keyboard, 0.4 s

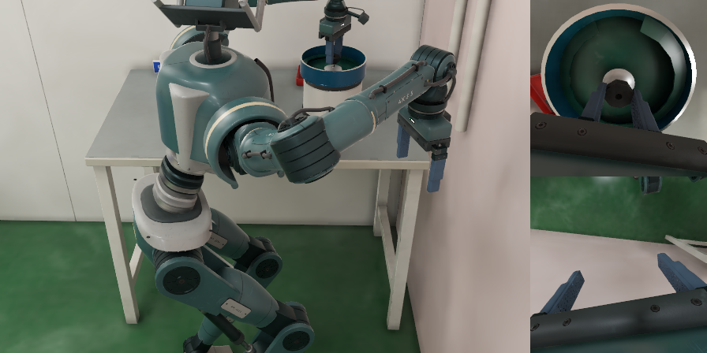R 275 662 970, 0 100 0, -29 0 96, 110. L 192 779 1745, 0 100 1, -59 0 -81, 36. Base. Camera 977, -1 57 82, 100 2 0

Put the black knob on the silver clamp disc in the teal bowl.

L> f8 x10
